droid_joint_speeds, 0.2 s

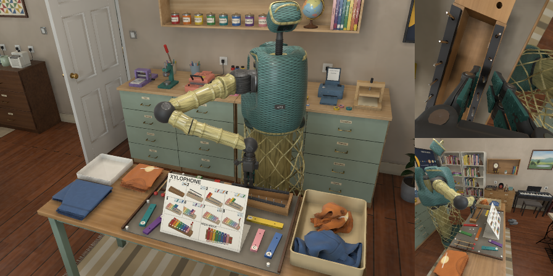R joints 84 55 61 136 63 70 13, 433 -184 102, 1 0 -100, -96 27 -1, 25. Torso joints 783. Base. Camera 2045 -274 1266, -87 -7 -48, -6 100 -5

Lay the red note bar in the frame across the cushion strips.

[0.14, 0.15, 0.14, 0.05, 0.25, 0.10, 0.08, 0.48, 0.006, 0.000, 0.000, 0.00]
